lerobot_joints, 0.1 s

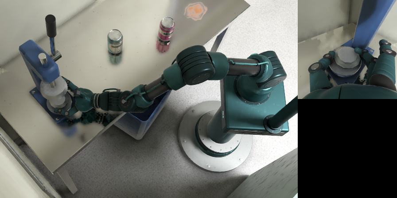R joints -20 51 88 28 -27 104, 865 159 928, 95 -10 -30, -6 -99 13, 60, tips 0 -44 145, 35 86 142, 12 27 145, -12 42 147, -35 89 140. Camera 611 726 2373, -7 -38 -92, -100 -3 8
{"j1.pos": -20.3, "j2.pos": 51.1, "j3.pos": 88.4, "j4.pos": 28.1, "j5.pos": -27.1, "j6.pos": 104.2, "grip.pos": 47, "thumb_x.pos": 0.0, "thumb_y.pos": -43.7, "thumb_z.pos": 144.5, "index_x.pos": 34.5, "index_y.pos": 85.5, "index_z.pos": 141.5, "middle_x.pos": 11.5, "middle_y.pos": 26.5, "middle_z.pos": 145.3, "ring_x.pos": -11.5, "ring_y.pos": 41.5, "ring_z.pos": 147.1, "little_x.pos": -34.5, "little_y.pos": 88.8, "little_z.pos": 140.1}

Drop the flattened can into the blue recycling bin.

{"j1.pos": -20.5, "j2.pos": 50.3, "j3.pos": 89.6, "j4.pos": 28.4, "j5.pos": -27.4, "j6.pos": 104.6, "grip.pos": 36, "thumb_x.pos": 0.0, "thumb_y.pos": -35.2, "thumb_z.pos": 143.5, "index_x.pos": 34.5, "index_y.pos": 80.4, "index_z.pos": 144.0, "middle_x.pos": 11.5, "middle_y.pos": 28.0, "middle_z.pos": 145.7, "ring_x.pos": -11.5, "ring_y.pos": 26.4, "ring_z.pos": 145.3, "little_x.pos": -34.5, "little_y.pos": 86.2, "little_z.pos": 141.1}
